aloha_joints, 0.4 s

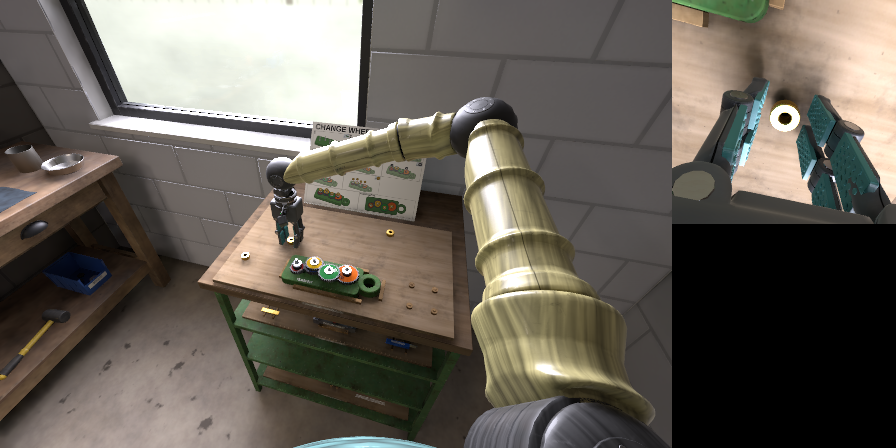R joints 105 43 57 94 100 67 -87, 802 -261 38, 0 0 -100, 74 67 0, 38. Torso joints 676. Base. Head -29 40. Camera 125 -43 675, 67 -38 -64, -49 -87 0
[1.837, 0.745, 0.992, 1.634, 1.753, 1.172, -1.515, 0.34, 0.676, 0.000, 0.000, 0.000, -0.513, 0.695]

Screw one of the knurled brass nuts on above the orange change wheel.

[1.837, 0.745, 0.992, 1.633, 1.754, 1.171, -1.516, 0.00, 0.676, 0.000, 0.000, 0.000, -0.512, 0.694]
